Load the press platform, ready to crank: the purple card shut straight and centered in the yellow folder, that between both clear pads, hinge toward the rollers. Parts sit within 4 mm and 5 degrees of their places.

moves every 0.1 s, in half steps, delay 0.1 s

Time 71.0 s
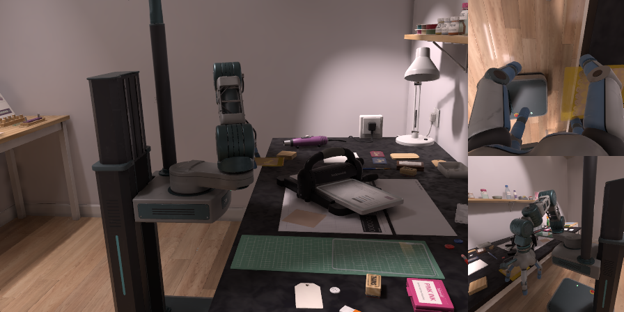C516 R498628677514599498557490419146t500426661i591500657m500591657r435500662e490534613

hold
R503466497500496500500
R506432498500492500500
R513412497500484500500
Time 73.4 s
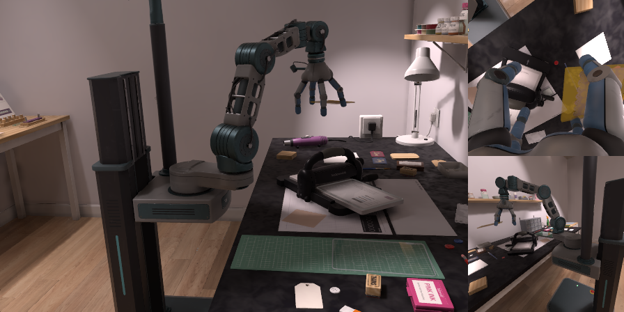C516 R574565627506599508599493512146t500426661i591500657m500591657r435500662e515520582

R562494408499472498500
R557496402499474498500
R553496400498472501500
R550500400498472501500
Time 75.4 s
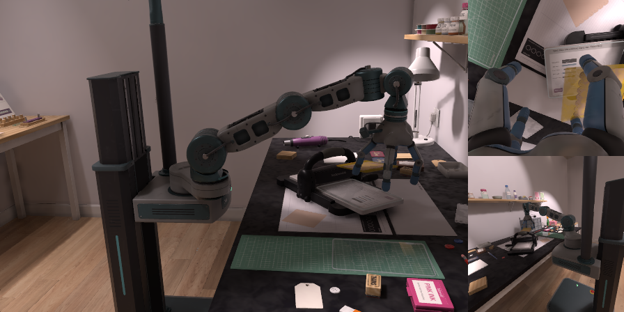C516 R602604534497600507538495592146t500426661i591500657m500591657r435500662e536556541

R496562501499490498500
R497536503500494500500
hold
hold
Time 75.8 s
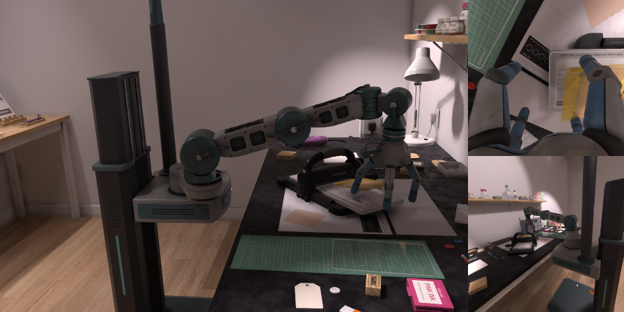C516 R601613534497600506533495594146t500426661i591500657m500591657r435500662e535563541

hold
hold
hold
hold
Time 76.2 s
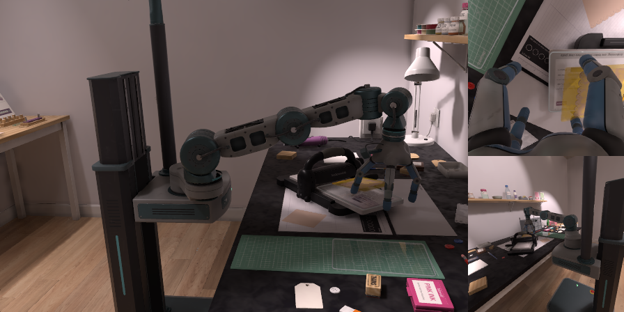C516 R601613534497600506533495594146t500426661i591500657m500591657r435500662e535563541

R497510505501502502500
R492522509503502503500
R490528510504502502500
R491524508e502522506
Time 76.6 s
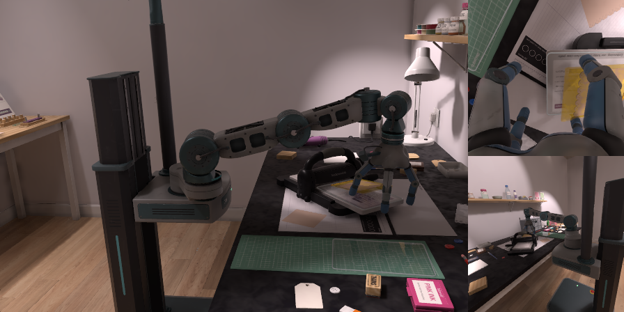C516 R600617536496600508535494594146t500426661i591500657m500591657r435500662e535567542

R494520508503500500500
R497516505
R498510501
hold
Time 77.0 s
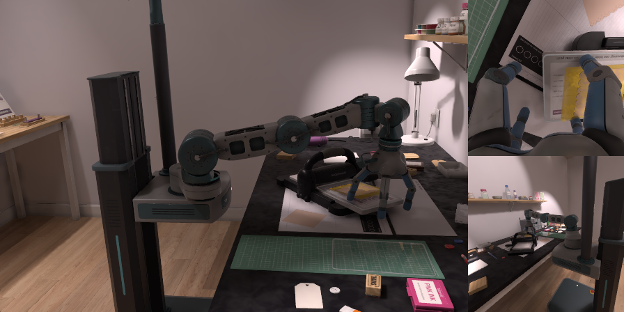C516 R599620537497600509535493593146t500426661i591500657m500591657r435500662e535570543

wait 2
R500500500
Rt500494499i484500504m500484504r492500499
Rt500483496i498500501m500497501r477500496
Rt500477494i507500498m500506498r468500493
Rt500482495i508500498m500507498r474500494
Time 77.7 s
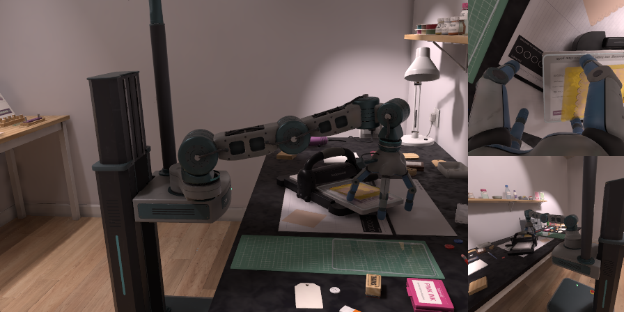C516 R599620537496600509535493594158t500415659i592500657m500592657r422500661e535570543

Rt500491497i507500498m500507498
Ri503500499r494500498
Rm500501500r498500499
Ri499500500m500499500
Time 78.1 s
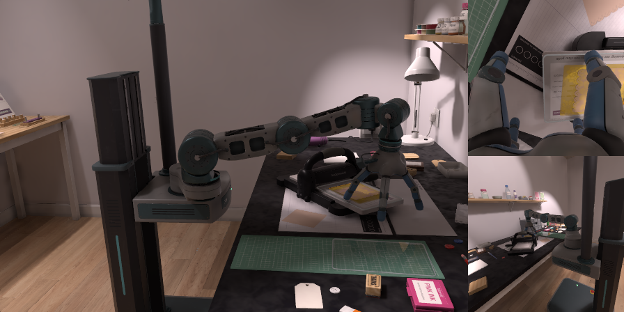C516 R599620537496600509535493594160t500402655i599500655m500599655r401500655e535570543

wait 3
R500498500
R498482501
R498464504
R496454511
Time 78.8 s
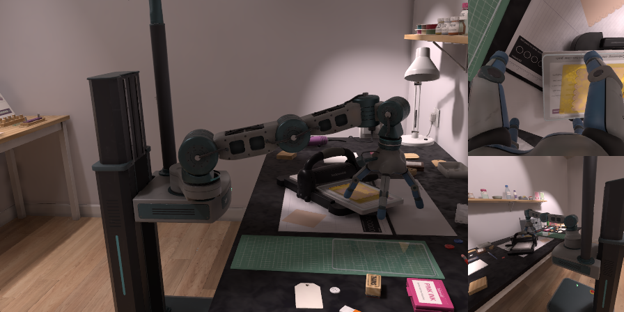C516 R599616537496600509535493594160t500402655i599500655m500598655r401500655e534566543

R494452515
R491452518
R490454519
R493472514
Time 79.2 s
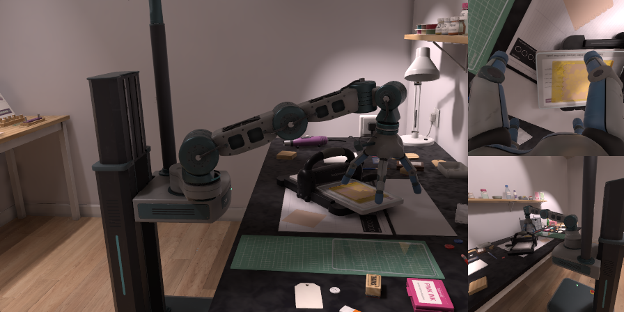C516 R597607541496600509535493594160t500402655i599500655m500598655r401500655e532558544

R499488506
hold
hold
hold
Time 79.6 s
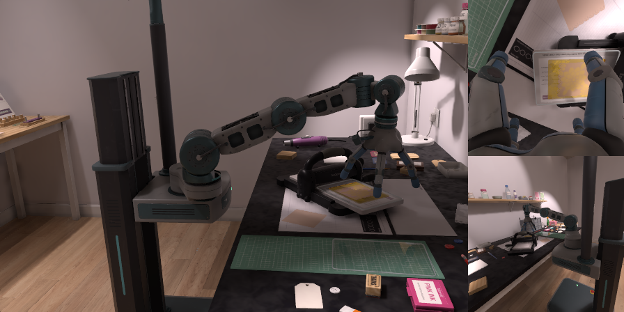C516 R597605541496600509535493594160t500402655i599500655m500599655r401500655e532556545

Ri501500499r499500499
Rt500501501i508500496m500499501r492500496
Rt500503502i516500491m500497502r483500490
Rt500504502i521500486m500495502r479500487
Rt500504502i515500489m500496502r483500488
Ri509500493r489500491
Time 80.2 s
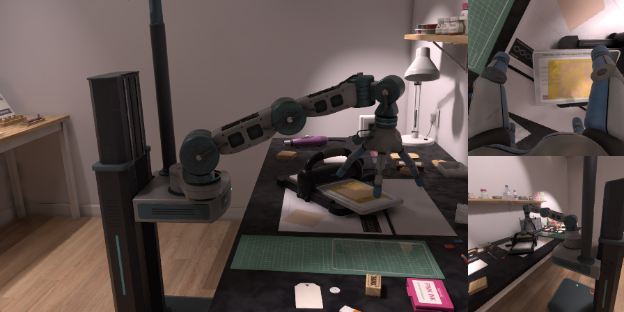C516 R597605541496600509535493594160t500405657i616500645m500595656r384500645e532556545

hold
Ri502500499
Ri502500499
Ri503500498
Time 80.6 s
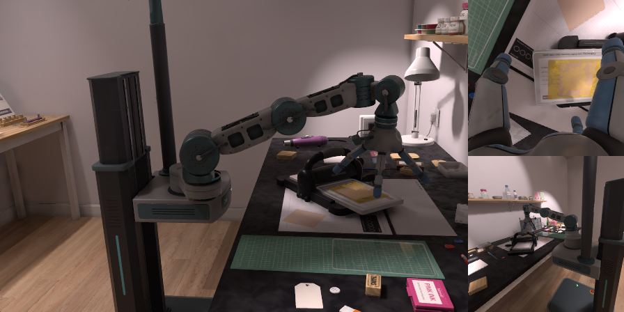C516 R597605541496600509535493594160t500407658i622500640m500594657r376500638e532556545

Re499510496
Re499518493
Re498526491
R509500480496498495500e502526483
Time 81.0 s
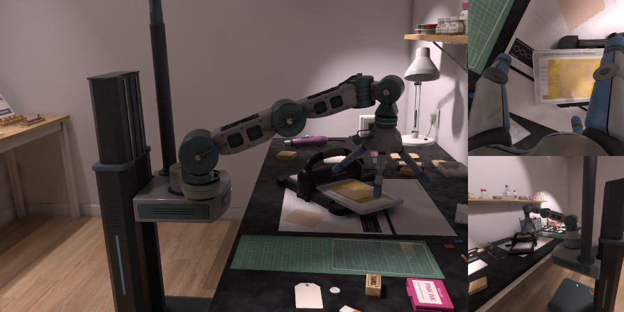C516 R597605541496600509535493594160t500407658i624500638m500594657r376500638e532559543

R530498442487494487500e496502470
R541496415483506483500e493474457
R539494411488528482500e495486447
R531492415492544481500e501528445
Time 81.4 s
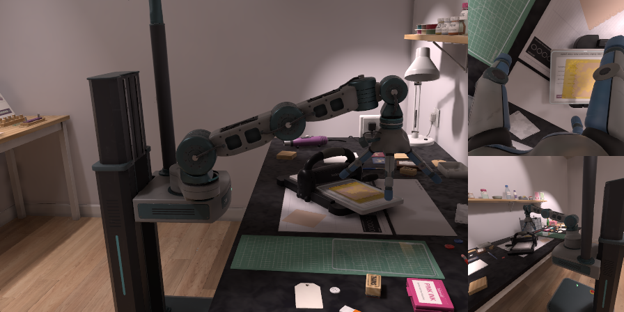C516 R603605528504600500537499593160t500407658i624500638m500594657r376500638e531558535

R524496413498554478500e505546452
R518498418503558479500e495534463
R512494426508560481500
R508496437510556481500
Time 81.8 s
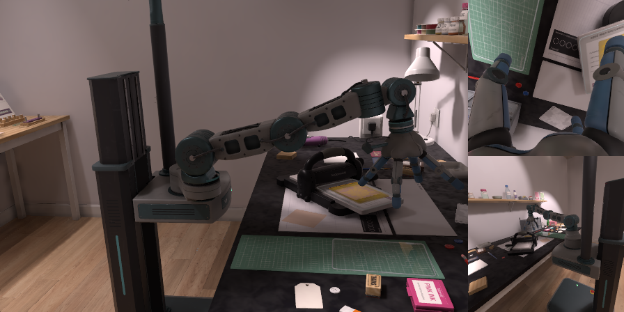C516 R608604511517598494570492571160t500407658i624500638m500594657r376500638e531565527

R502496449510548484500e464452481
R499496457511542485500e464448475
R497496458514544486500e467456473
R494498461519548485500
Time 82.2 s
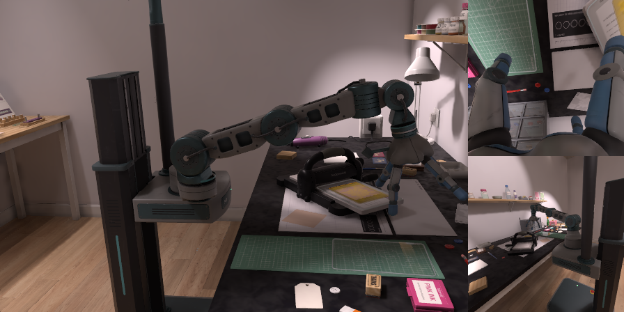C516 R609603500526596495588478541160t500407658i624500638m500594657r376500638e524556522

R490494462521552485500
R485496463526554484500
R485496469527552486500
R481494474530550486500
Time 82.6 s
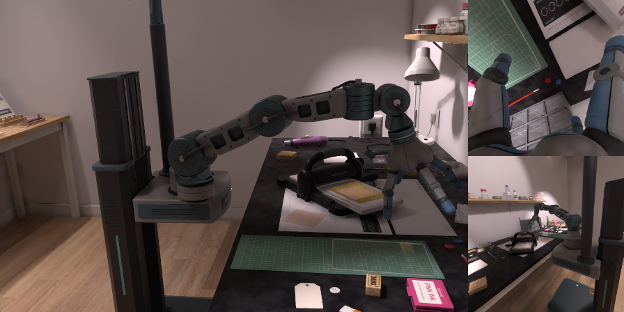C516 R607602492535594498594465500160t500407658i624500638m500594657r376500638e517548517

R482494478531550487500
R479494481531548487500e465484477
R480492485531546490500
R479492487531544490500
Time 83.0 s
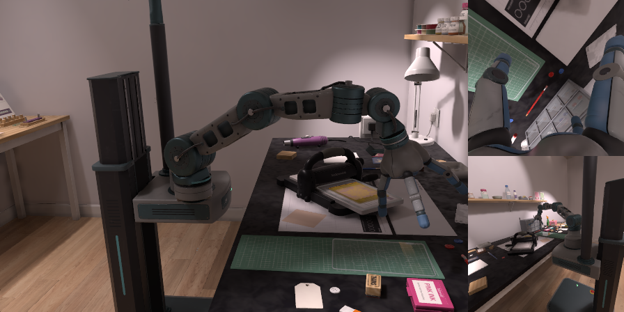C516 R604601488544590504583461459160t500407658i624500638m500594657r376500638e510544513

R480492491532542492500
R479490494532540492500
R479490494532538492500
R479490494533536493500
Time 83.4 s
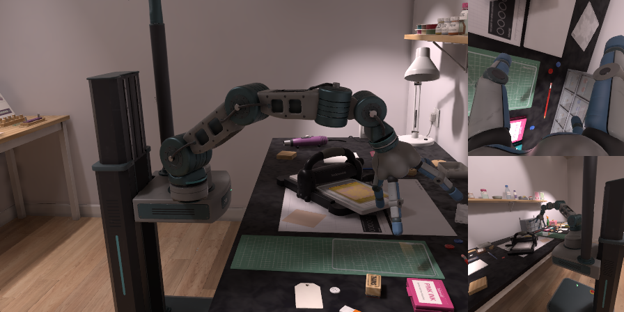C516 R600598486551585509562470428160t500407658i624500638m500594657r376500638e503540510

R481488495532536495500
R480490498532534495500
R480488501532532495500
R482488500532532495500
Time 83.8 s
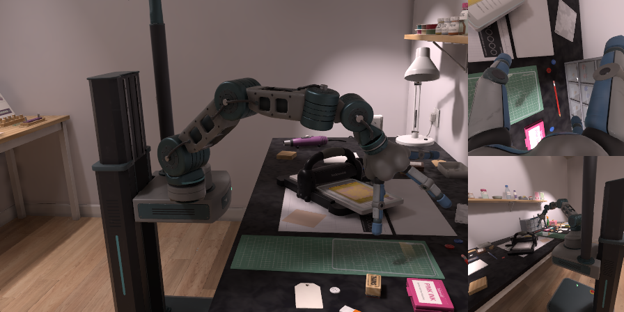C516 R596596486558580514539487409160t500407658i624500638m500594657r376500638e497537509

R487490500523524497500
R493494501512510498500
Re498508494
hold
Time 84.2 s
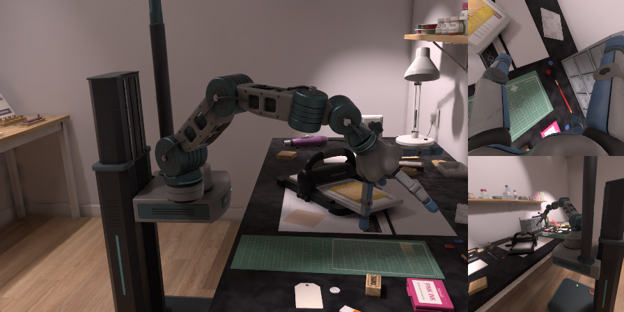C516 R593594486562577516526500403160t500407658i624500638m500594657r376500638e494536508

R500500500500500500500
hold
hold
hold
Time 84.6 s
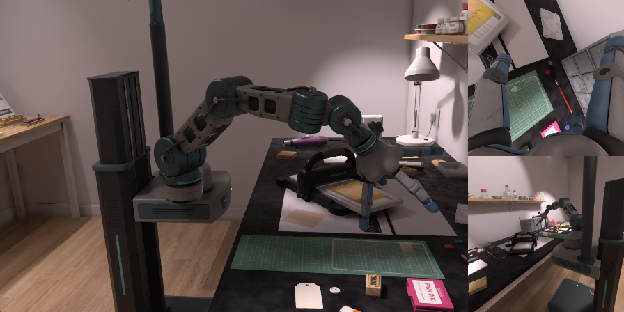C516 R593594486562577516526500403160t500407658i624500638m500594657r376500638e494536508

R525530508
R548560515
R561576517
R551570512
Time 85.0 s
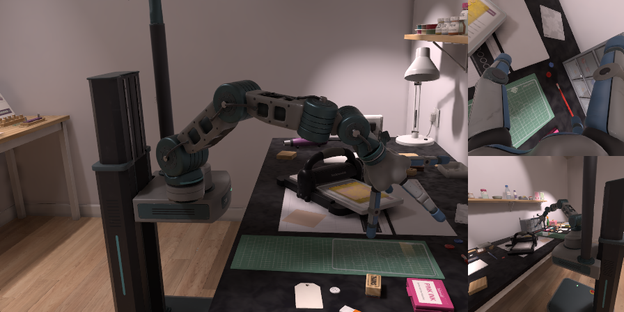C516 R602604488562577517526500403160t500407658i624500638m500594657r376500638e501541508

R530560509
R509546505
R480524504
R454510507r499500499e460488505
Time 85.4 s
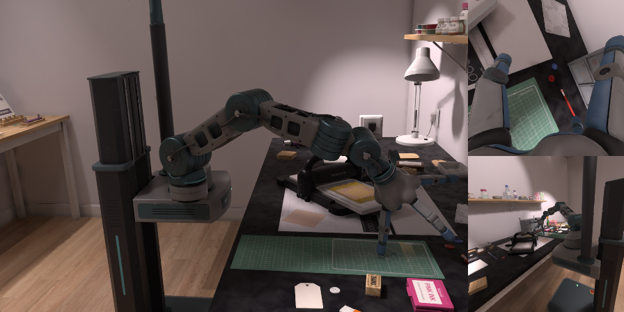C516 R604613490562577516526500403160t500407658i624500638m500594657r377500639e504544509

R437508508
R429506511r498500498
R419506515
R407506516
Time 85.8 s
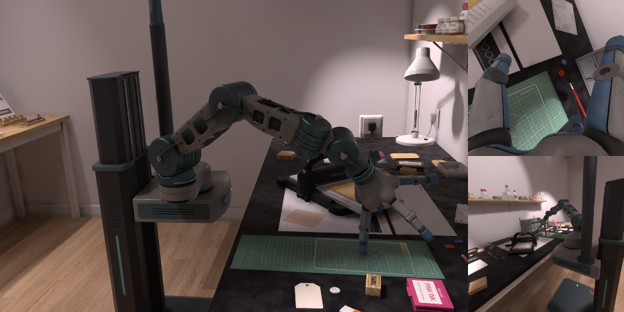C516 R590614492561577516526499403160t500407658i624500638m500594657r378500640e492538511

R399506516r497500497
R397506517r496500496
R397506517e420474519
R397506517e423478519
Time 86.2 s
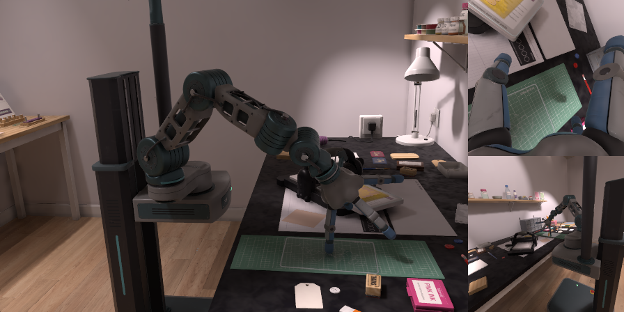C516 R570614495561577515526499403160t500407658i624500638m500594657r377500639e476531516

R397506517e422478522
R399506518r496500497e424482524
R396506518
R399506518r497500498
